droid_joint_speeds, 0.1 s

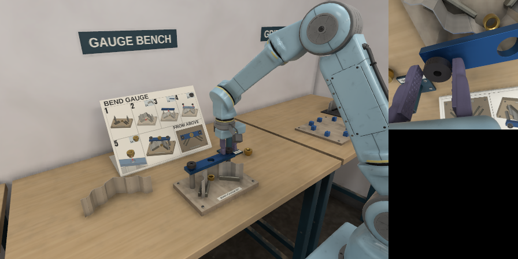R joints -4 25 6 106 -19 57 0, 528 74 111, 0 0 -100, 6 100 0, 38. Torso joints 474. Camera -10 550 492, 77 -51 -39, -56 -83 -3

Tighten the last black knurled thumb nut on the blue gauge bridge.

[0.38, -0.05, 0.47, 0.15, -0.23, -0.06, -1.82, 0.47, 0.000]
